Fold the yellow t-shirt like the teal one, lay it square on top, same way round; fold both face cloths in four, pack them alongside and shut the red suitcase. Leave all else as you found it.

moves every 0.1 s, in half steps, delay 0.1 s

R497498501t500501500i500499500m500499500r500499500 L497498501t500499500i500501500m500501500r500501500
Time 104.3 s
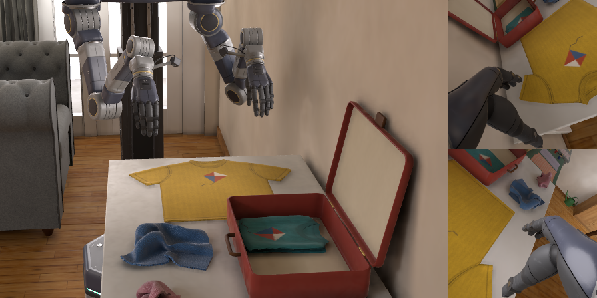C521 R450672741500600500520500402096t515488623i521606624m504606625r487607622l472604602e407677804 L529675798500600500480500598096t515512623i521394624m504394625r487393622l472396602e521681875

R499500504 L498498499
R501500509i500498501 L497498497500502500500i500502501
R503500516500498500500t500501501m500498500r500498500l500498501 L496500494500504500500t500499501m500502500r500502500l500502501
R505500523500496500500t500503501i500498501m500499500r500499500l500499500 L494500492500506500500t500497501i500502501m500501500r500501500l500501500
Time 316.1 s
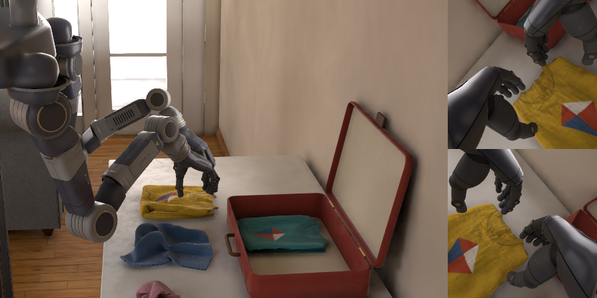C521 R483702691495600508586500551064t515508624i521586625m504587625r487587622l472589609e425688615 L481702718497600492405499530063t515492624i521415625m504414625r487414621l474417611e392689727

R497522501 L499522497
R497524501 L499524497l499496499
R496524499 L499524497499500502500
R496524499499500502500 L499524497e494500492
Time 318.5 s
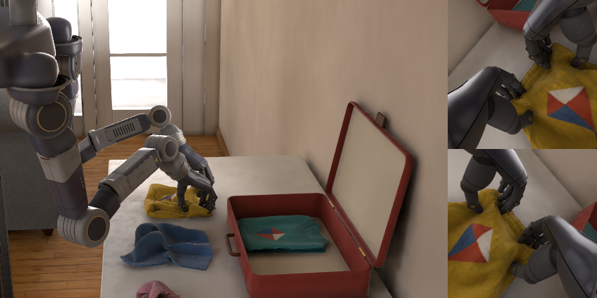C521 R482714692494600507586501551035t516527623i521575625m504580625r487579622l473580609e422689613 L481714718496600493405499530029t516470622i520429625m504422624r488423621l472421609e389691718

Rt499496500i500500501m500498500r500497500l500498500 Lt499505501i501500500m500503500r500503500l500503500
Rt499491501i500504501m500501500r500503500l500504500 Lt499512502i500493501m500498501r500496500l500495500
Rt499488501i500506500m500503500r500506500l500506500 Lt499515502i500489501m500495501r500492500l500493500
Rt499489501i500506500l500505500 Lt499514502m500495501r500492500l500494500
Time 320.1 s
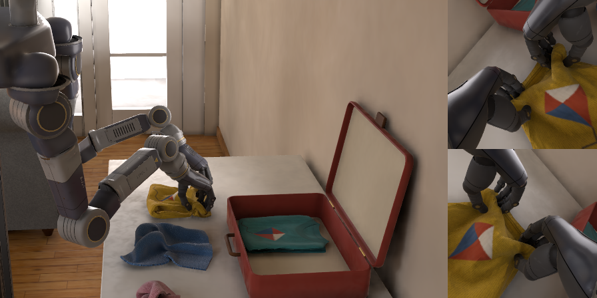C521 R482715692494600507586501551015t517538621i521566624m504570624r487569622l472571609e422689613 L481714718496600493405498530017t517463621i521433624m504429624r488430622l472429609e389691718

Rt499484503i500506501m500503501r500504500l500505500 Lt499505502i500500501r500504500l500503500
Rt499486502i500506501 Lt499505502r500503500l500503500
Rt499490501i500503501r500502500 Lt499504501i500499500r500503500
Rt499498501i500499500m499499501r500499500l500498500
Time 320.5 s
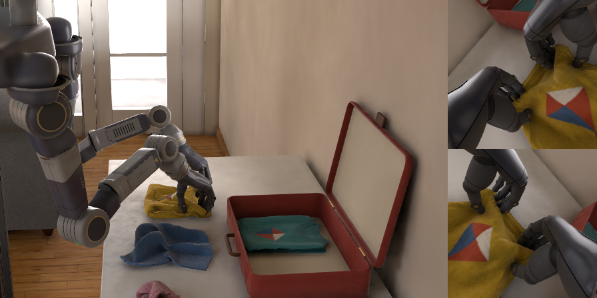C521 R482714692494600507586501551036t515521624i521572625m505572625r487573622l472575609e422689613 L481714718496600493405498530022t516469623i521433625m504431625r488435622l472433609e389691718

Rt500506500m499500501r500495500l500494500 Lt499504500i500499500r499500500l500499500
Rt501513498i500495499m500498500 Lt499506501i500498501m500499501r500496500l500496500
Rt501518496i500493499m500497499r500495500 Lt499507501i500498501r500494500l501494500
Rt501516496i500492499m500496499l500498500 Lt500502501r500499500l501499500
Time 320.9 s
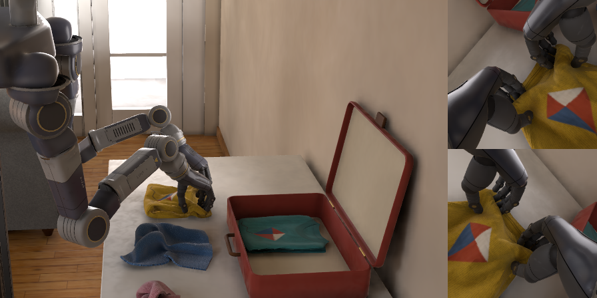C521 R482714692494600507586501551023t516531623i521568625m504571625r487568622l472569609e422689613 L481714718496600493405498530028t515474624i521431625m504431625r488432622l472430609e389691718

Rt501512497i500493499m500495499r500497500l500498500 Lt500496500i500502500m500501500r500504500l500503500
Rt500506499r500497500l500497500 Lt501490499i500505499m500502500
Rt500500501i500497499r500497500l501497500 Lt500491498l500503500
Rm500498500r500497500l501496500 Lt500491498i500505499m500503500r500502500l500503500
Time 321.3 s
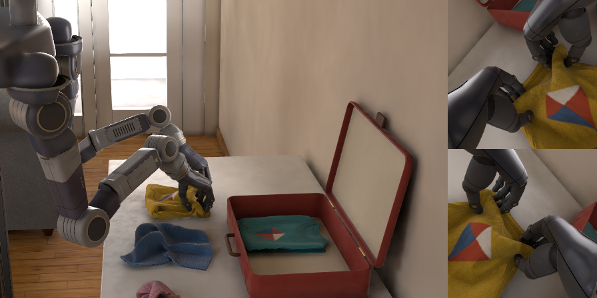C521 R482715692494600507586501551012t516539622i521564625m504567624r487565622l472567609e422689613 L481714718496600493405498530022t516470624i521433625m504431625r488435622l472433609e389691718

Rt500499501i500498500r500497500 Lt500490497i500506499m500504499r500502500
Rt500502499i500497500m500498500l500498500 Lt501487496i500508498m500505499
Rt500509497i500494499m500496500r500498500l500499500 Lt502480492i499512496m500508498r500503500l500501500
Rt501515494i499490497m500494499r500498500l500499500 Lt502477490i499514495m500508498l500501500
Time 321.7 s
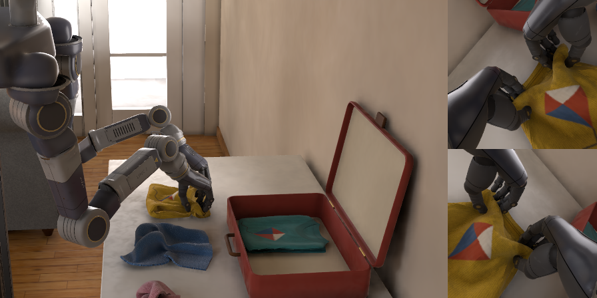C521 R482714692494600507586501551012t516537622i521563625m504565625r487562622l473564609e422689613 L481714718496600493405498530010t517461622i521437624m504435624r488437622l472435609e389691718

Rt502521491i499487496m500492498l500499500 Lt502475488i499515495m500508498l500502500
Rt503524489i499484495m500492497r500498499l500498500 Lt502476488i500516494m500508497r500502499
Rt503525487i499483494m500491497r500498499 Lt503476487i500517494r500503499l500502500
Rt503526487i499482493r500497499l500498500 Lt503476487i499518493m500509497l500502500
Rt503527486i499481493m500491497r500497500l500498500 Li499519493r500503500
Rm501491497 Lt503476487
